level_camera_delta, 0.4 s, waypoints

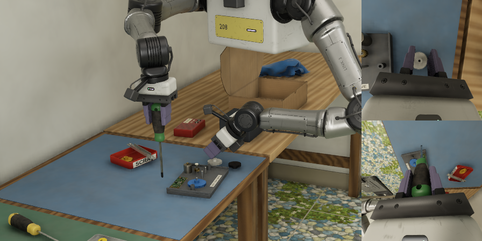R -81 473 1456, 2 100 4, -93 0 38, 33. L 65 666 1709, -62 71 35, 49 0 87, 29. Base. Camera 707, -2 31 95, 100 5 0

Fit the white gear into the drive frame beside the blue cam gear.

R500500500500499500467 L501513499500502500500 B500500500
